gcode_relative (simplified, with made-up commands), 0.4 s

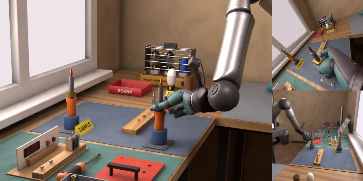R 511 225 110, 77 45 -45, 50 -86 0, 3, tips 18 41 123, 18 63 124, 6 54 70, -10 41 58, -22 41 53. Camera -306 1147 471, 68 -70 -25, -71 -70 2

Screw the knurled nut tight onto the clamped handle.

G91 G1 X-8.6 Y-14.0 Z7.0 A-0.1 B0.0 C0.0 S25.5
M100 (thumb) -1.5 -19.0 0.7
M100 (index) -3.0 19.4 2.2
M100 (middle) -0.2 -6.6 3.4
M100 (ring) 0.0 -0.1 6.1
M100 (little) -0.3 0.0 1.0
